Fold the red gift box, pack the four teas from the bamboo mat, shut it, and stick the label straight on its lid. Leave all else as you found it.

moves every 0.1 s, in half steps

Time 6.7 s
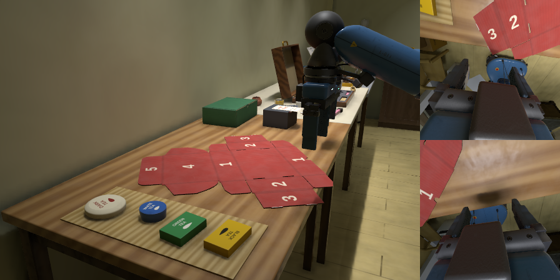C518 R606577534500600500551500586094e680520504 L561559428500600500551500586094e633525405

hold
R500494500 L500494500
R500480500e500482500 L500480500e500482500
R500464500e500464500 L500464500e500464500
R500456500e500456500 L500456500e500456500
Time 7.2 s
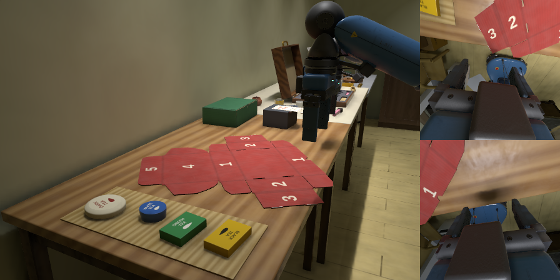C518 R606571534500600500551500586094e680517504 L561553428500600500551500586094e633521405

R502460499e500458500 L502460501e502458501
R501470498e500466500 L502470501e502466499
R500486500
R500498500 L500498500
hold
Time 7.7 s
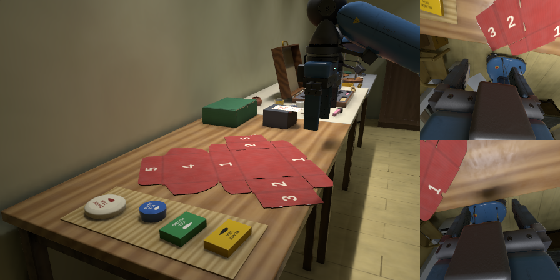C518 R606566534500600500551500586094e680510504 L561548428500600500551500586094e633514405

hold
hold
hold
B502501500
B506503500
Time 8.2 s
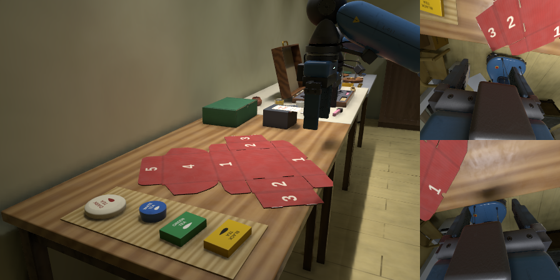C518 R605566534500600500551500586094e679510504 L561548428500600500551500586094e633514405

B511505501
B515507501
B519510501
B522512501
B525513502
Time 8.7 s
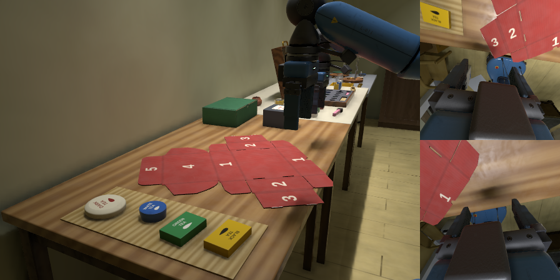C518 R594566534500600500551500586094e669510504 L549548428500600500551500586094e623514405

B528513502
B530515502
B532516502
B533517502
B535517502
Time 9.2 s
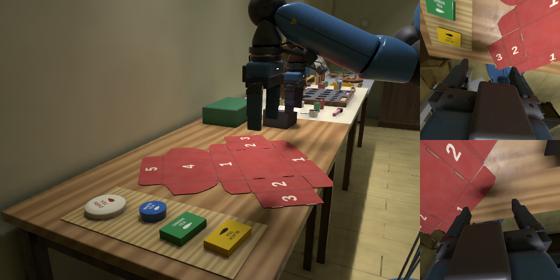C518 R573566535500600500550500587094e650510505 L530548428500600500550500587094e604514406

B535517502
B534517502
B533517502
B532516502
B530515502
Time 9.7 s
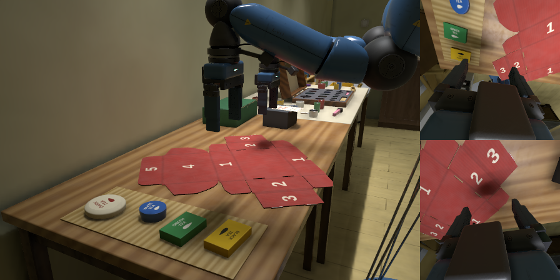C518 R551566535500600500549500587094e628510506 L509548428500600500549500587094e583514407

B528514502
B525512502
B522511501
B519509501
B515507501
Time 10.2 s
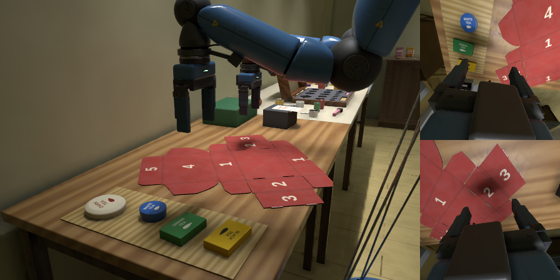C518 R537566535500600500549500587094e613510507 L495548428500600500549500587094e569514407

B510505501
B506503500
hold
hold
hold
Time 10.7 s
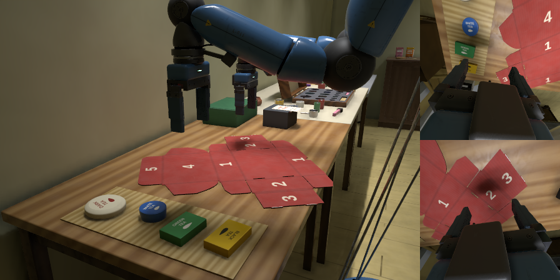C518 R535566535500600500549500587094e609510507 L493548428500600500549500587094e565514407

hold
hold
R498502499500498500460 L505504503500498500460
R502510499500486500460 L540526519500486500460
R507520498500474500460 L579546536500474500460
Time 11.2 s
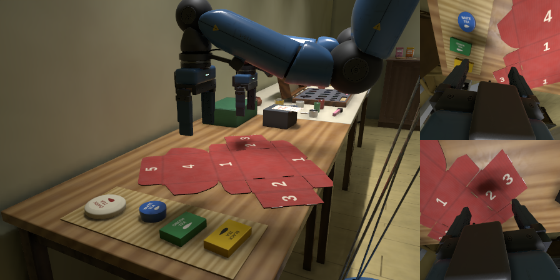C518 R535568535500600500542500591094e610510507 L498552431500600500542500591084e569515407

R509524496500470500500 L598556543500470500460
R509524496500468500500 L600556545500468500473
R507524496500468500470 L598556545500468500500
R505526495500468500500 L596558544502468501500
R505526495500468500500 L596558544502468501500
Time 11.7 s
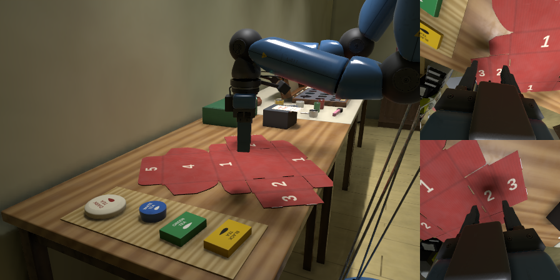C518 R537575534500600500513500599051e611511507 L526568444500600500513500599052e591520402

R507526498500470500500 L596558544501468498500
R507526496500470500500 L597558547501470498500
R507528498499470502500 L590560543502472501500
R504544499500480500500 L559566528502480501500
R502558499500492500500 L526568511
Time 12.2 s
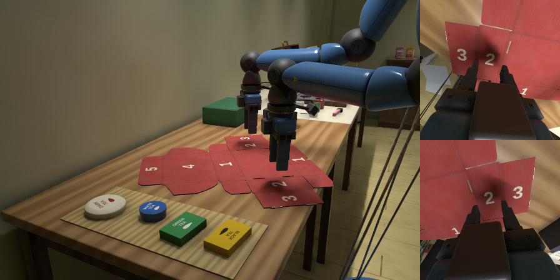C518 R539585534501600500489500599050e612511506 L547585454499600499489501599050e600520394

R498546499 L505548503502498499500
R498524499 L499524502
hold
L502500501500500500500
R502498501
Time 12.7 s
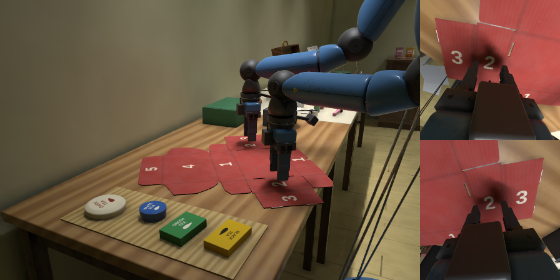C518 R538590533500600500489500599050e611511507 L548590454500600500489500599050e599520394

hold
hold
hold
R501518498 L500520500
R501536498 L502536501500498500500
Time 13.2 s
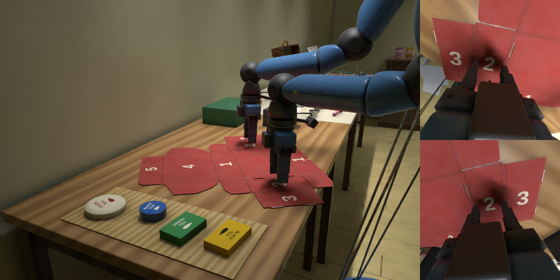C518 R539593533500600500489500599050e610510507 L548593454500600500489500599050e599520394

R501532498 L502532499
R500518500 L500518500
R504508501502502501500 L496508499500504500500
R508502500502506501500 L490502497500508500500
R516504500500514500500 L476504498500514500500
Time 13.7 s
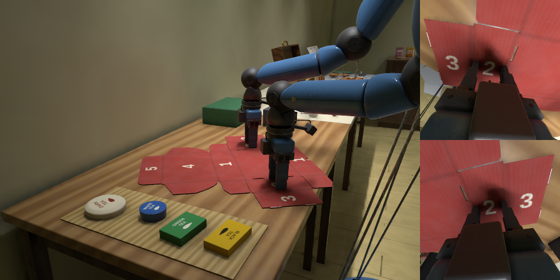C518 R539596533500600501492499600050e609510507 L546596454500600500492500600050e598520395

R524504502500522500500 L461504500500522500500
R533504501500528500500 L448504501500528500500
R538504498501532498500 L441504503500532500500
R538504496501534498500 L440504507500534500500
R538504491500534500500 L442504509500536500500
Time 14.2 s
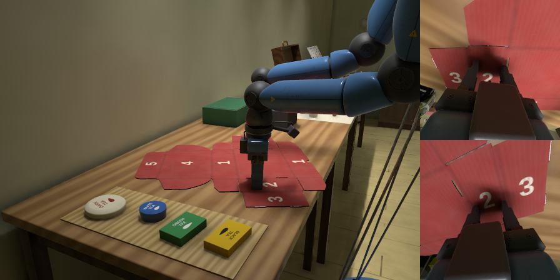C518 R548596533500600500521500598050e618514505 L532596455501600500521500598050e591520403

R536502489500534500500 L441504513500536500500
R537502487501534498500 L444504516500534500500
R528504487501530498500 L450504516500528500500
R522504487500524500500 L461504514500524500500
R515504490500516500500 L474504512500516500500
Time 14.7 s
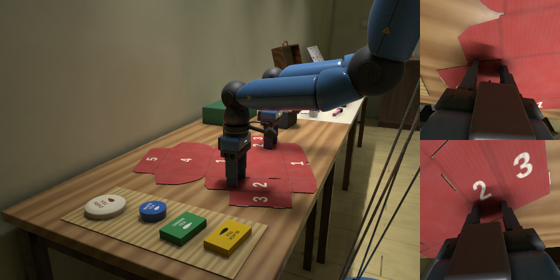C518 R556596529500600500547500588050e628517501 L519596458501600500546500589050e580518411

R510500492501508498500 L483502508502510501500
R503490497 L493490504
R505476497500500500500 L503476497
R537462485497500503500 L533464476502500499500
R574458470493500504500 L566458454505500497500
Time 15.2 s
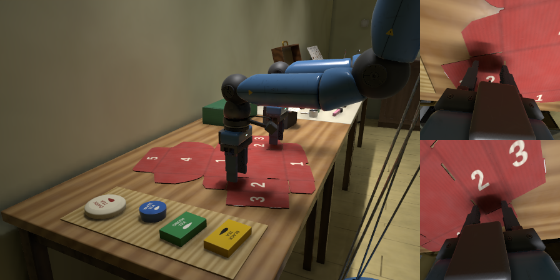C518 R563591527499600499549502587050e634519498 L522591456501600502549498587050e583518408

R596472459493500504500 L587472438507500498500
R598492460493500502500 L587492437507500496500
R574502470495500503500 L565502451
R544504481 L539504471503498497500
R523504490498500499500 L521504485
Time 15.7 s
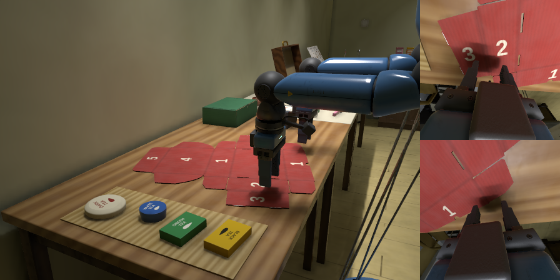C518 R583589518496600494549507587050e656519489 L540589443504600507548492587050e602519394

R512502495 L510502492
R504500499498500499500 L505500495
R502500499
hold
hold
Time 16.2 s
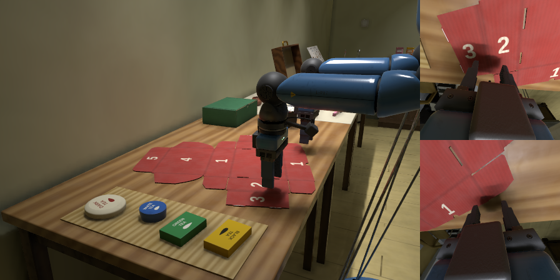C518 R583589518496600493549508587050e657519488 L541589442504600507548492587050e603519393

R484502529500480500500 L480502476500482500500
R468504556500460500500 L459504452500462500500
R460504564500454500500 L451506443500454500500
R464508559500458500500 L452510446500458500500
R479522534500474500500 L471522467499474502500
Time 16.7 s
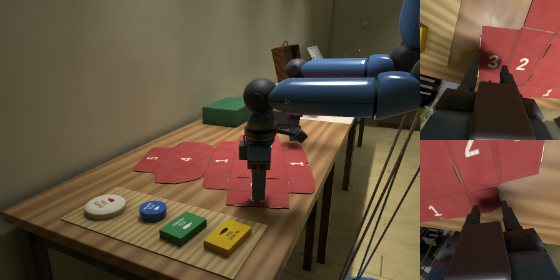C518 R575591532499600492517508598050e645520495 L530591430502600508517492598050e603519396

R494534509 L492534492
R501530496 L503530503
R502520492 L503520505
R502510492502502501500 L498510508500502500500
R503502490502504501500 L494502509500504500500
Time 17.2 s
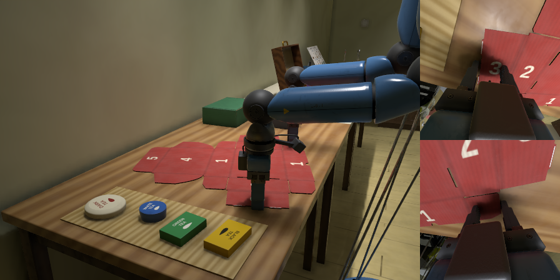C518 R575596530498600493516507598050e643519496 L530596430501600507517493598050e601519396

R506502485500508500500 L480502511502508501500
R511502482498512499500 L467502514502512501500
R516502477498518499500 L455504515502518501500
R518502472498522499500 L445502518502522501500
R518502470498522499500 L440502521504524501500
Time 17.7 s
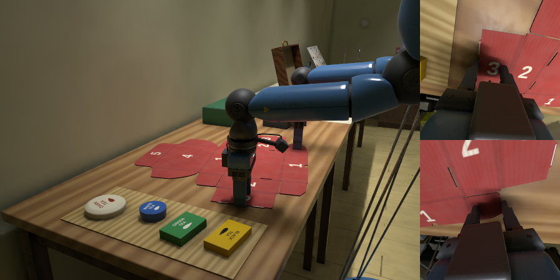C518 R579596525497600494530507595051e648520493 L521596434503600506530493595050e592520400

R519502468498524499500 L444504522502526499500
R515502467498524499500 L446504525502524501500
R512502470498520501500 L448504525504522501500
R509502475498516501500 L464502519502518501500
R505502483496512499500 L474504514502514501500
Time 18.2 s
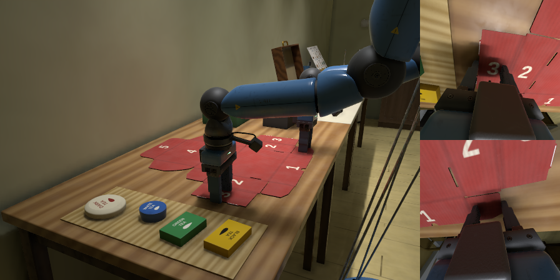C518 R583596518496600495547507588051e656519489 L508596439504600506547493588050e578518406

R504502493496508499500 L482502506
R504496501 L488498497
R505476503 L496476493
R503454505 L507454496
R501464502 L549464503
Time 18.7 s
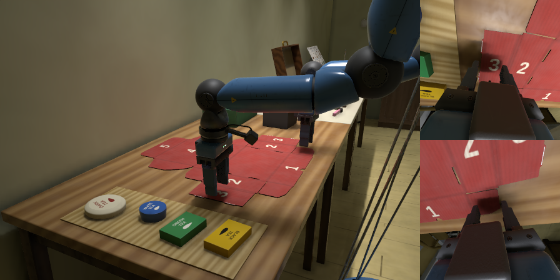C518 R584590518496600493549508587050e657519488 L508590439504600507549492587050e578518406

R502486501 L591486508
R501496498 L609496511
L607496512
R498496499 L599498510
L583500508
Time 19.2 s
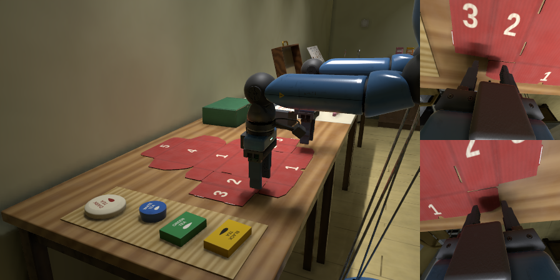C518 R584589518496600493549508587050e657519488 L536589442503600507549492587050e599520396

L552500506
L526500503
R500500500
L502500501
hold
hold
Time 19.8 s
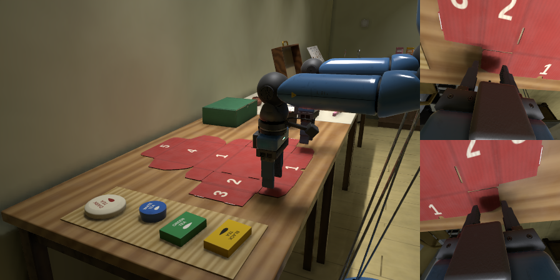C518 R584589518496600493549508587050e657519488 L541589442504600507549492587050e604519393

R498522501500498500500 L501522502500498500500
R497542505500496500500 L503544503500496500500
R497538505 L503538503
R498524501 L501522502
R497510495 L503510505
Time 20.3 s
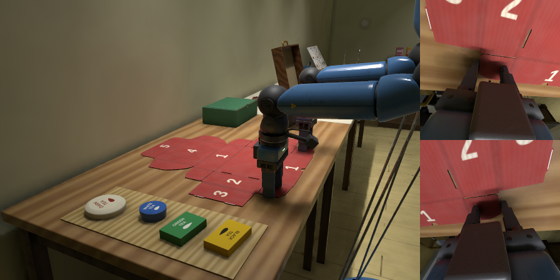C518 R583596519496600493548508588050e655519489 L542596443504600507548492588050e603519394

R496504491 L504504507
R496504491 L506504508
R496502493 L504502507
R498494493 L502496507
R497486495 L503486505
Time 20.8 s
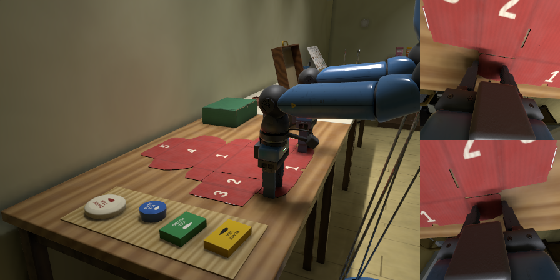C518 R582596518497600494548506588051e655519489 L542596444503600506548493588051e602519393

R498474493 L504474507
R497466489 L506466510
R494460484492500506500 L509460513507500496500
R491458481485500508500 L510458517515500492500
R488460476483500510500 L513460522517500490500
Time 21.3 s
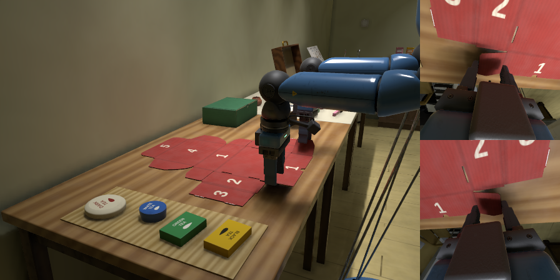C518 R581587516494599490547512587051e657519489 L543587446506599510547488587051e604519393

R489468478483500510500 L511466522517500490500
R501492502483500508500 L501490498517502490500
R514516525486500507500 L486516474515500492500
R515532529491500504500 L483534471
R511542520 L489542480
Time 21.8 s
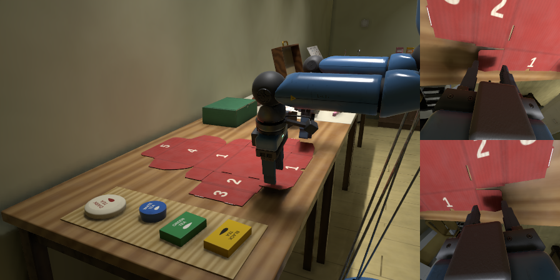C518 R583587518488597477546526585050e656519488 L542587444513597523546474585050e605519394

R502538507 L498538493
R499528498 L503528503
R494514490 L506514510
R492500485 L508500515
R492480483498500501500 L508480517502500499500
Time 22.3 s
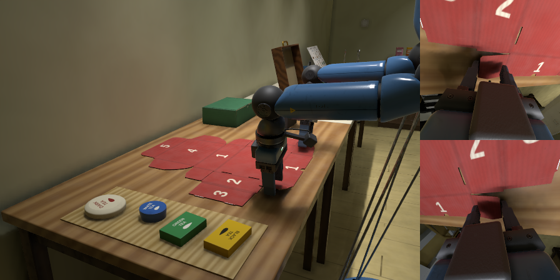C518 R582593517488597477546526585051e655519488 L543593445512597522546475585051e604519394

R493466481495500505500 L510466517507502496500
R487460472488500507500 L516458527512500493500
R481456464483500508500 L519456536517500492500
R476462456483500510500 L524462544517500490500
R474470452483500508500 L526472548515500492500
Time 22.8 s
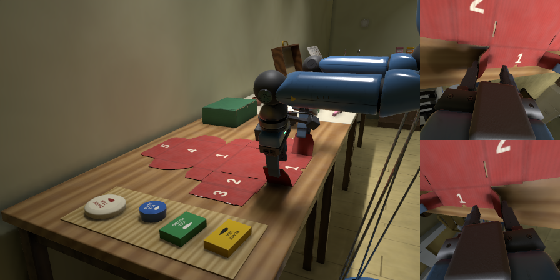C518 R578583509482593467544538581050e657519488 L547583453518593533544462581050e605519393

R472486449490498506500 L528486551510500494500
R472500451 L528500549
R475514454 L525514546
R478524459 L522524541
R482532466 L518532532
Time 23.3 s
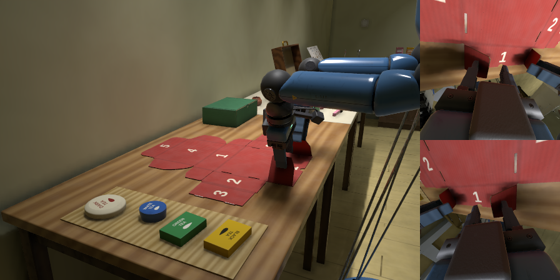C518 R571584496480591464543542580050e657519490 L554584466520591536543458580050e602519393

R488534476 L512534524
R492532485 L508532517
R496528493 L504528509
R499516498 L501516502
hold
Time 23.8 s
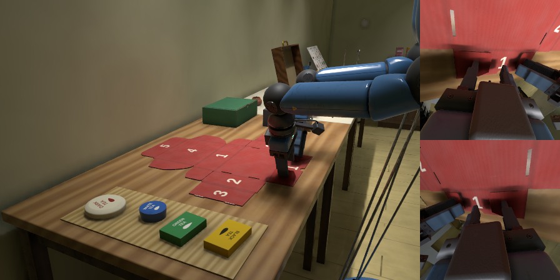C518 R568591492480591463543542580050e655519491 L556591470521591537543458580050e600520394

L500502500
hold
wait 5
R500494500501500498500 L500494500499500502500
R497458505508500494500 L494458498490500506500
R490422514517500490500 L484422500483500510500
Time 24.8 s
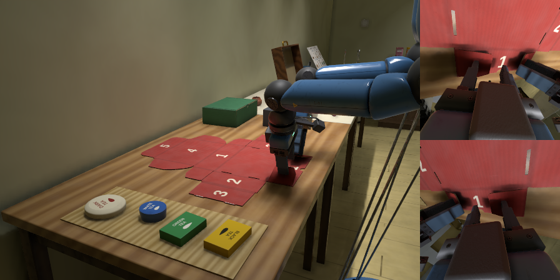C518 R568588492482592466544539581050e655520491 L556588470519592534544461581050e600520394

R479424534522500489500 L458424501478500511500
R465444555522500489500 L434444499478500511500
R454472579517500490500 L410472495481500509500
R450490594515500492500 L394490492486500507500
R451498599512500493500 L389498489488500505500
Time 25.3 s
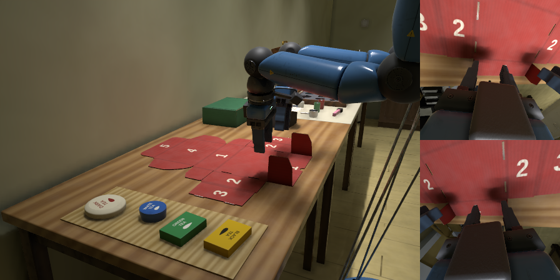C518 R558575509490598483546520586050e640519495 L536575469510598517547480586050e589519404

R451500599512500493500 L391502489488500507500
R447512591510502494500 L395512497490500506500
R440524583507502498500 L397524505495500505500
R435530580507500498500 L396530509495500505500
R436532578507500498500 L400532510495500505500
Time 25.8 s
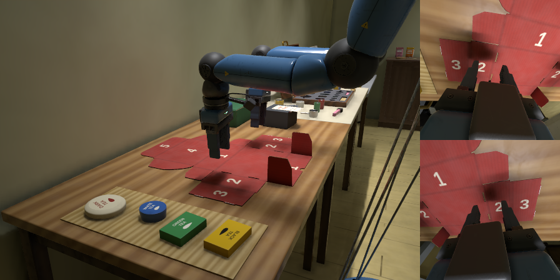C518 R543580534495599490548511587050e618513507 L507580468506599509548489587050e568514418

R444542568 L413542508495500503500
R459550553504500499500 L434550507497500503500
R478534527 L464534503
R494512507 L491512502
R502502499
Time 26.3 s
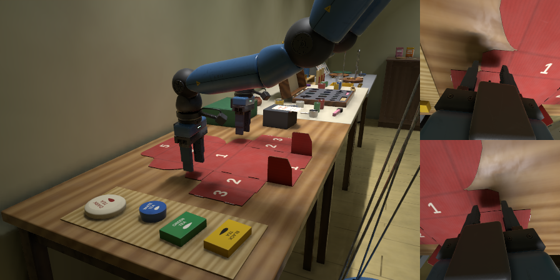C518 R533589546497600493548508588050e603504516 L491589470504600507548492588050e553505425

L504500499
hold
hold
hold
hold
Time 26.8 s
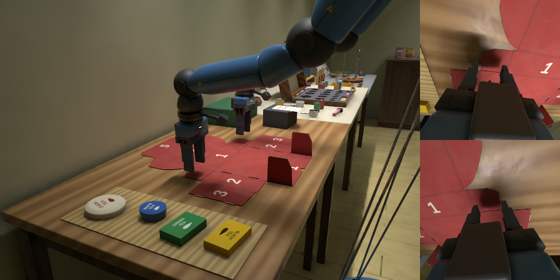C518 R533589546496600493548508588050e603505516 L492589470504600507548492588050e554505425

R499522502 L501522502
R497542503 L501542504
R497538503 L501538504
R498522499 L499522504
R499510496 L501510504
